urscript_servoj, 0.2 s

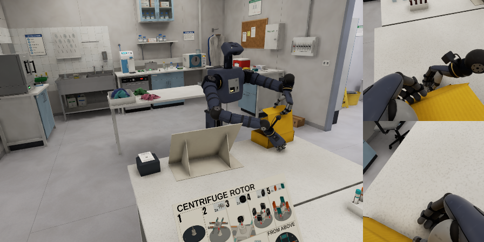R joints 58 32 -72 70 88 -47 50, 612 -67 37, -32 71 -62, 89 0 -45, 21, tips 15 29 125, 21 65 126, 4 64 126, -12 65 122, -27 67 109. L joints 73 20 -57 88 73 -89 64, 544 -17 249, -44 -38 -82, -90 15 41, 52, tips 15 -13 124, 21 -80 125, 4 -80 125, -13 -82 121, -27 -83 109. Torso joints 723. Base. Camera 1379 -1397 726, -78 53 -34, 58 82 -5
servoj([1.0067, 0.5524, -1.2524, 1.2257, 1.5356, -0.8268, 0.8801]) # right
rq_move(200) # right
set_thumb([0.015, 0.029, 0.125]) # right
set_index([0.021, 0.065, 0.126]) # right
set_middle([0.004, 0.064, 0.126]) # right
set_ring([-0.012, 0.065, 0.122]) # right
set_little([-0.027, 0.067, 0.109]) # right
servoj([1.2705, 0.3486, -1.0032, 1.5446, 1.2793, -1.5546, 1.1218]) # left
rq_move(118) # left
set_thumb([0.015, -0.013, 0.124]) # left
set_index([0.021, -0.080, 0.125]) # left
set_middle([0.004, -0.080, 0.125]) # left
set_ring([-0.013, -0.082, 0.121]) # left
set_little([-0.027, -0.083, 0.109]) # left
set_torso([0.723])
set_base([0.000, 0.000, 0.0000])

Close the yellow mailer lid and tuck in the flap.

servoj([1.0042, 0.5517, -1.2513, 1.2235, 1.5384, -0.8257, 0.8767]) # right
set_thumb([0.015, 0.029, 0.124]) # right
set_middle([0.004, 0.065, 0.126]) # right
set_ring([-0.013, 0.065, 0.122]) # right
set_little([-0.030, 0.068, 0.109]) # right
servoj([1.2621, 0.3884, -1.0511, 1.7170, 1.1730, -1.5514, 1.1638]) # left
set_thumb([0.014, -0.013, 0.125]) # left
set_ring([-0.012, -0.081, 0.121]) # left
set_base([0.000, 0.000, 0.0002])
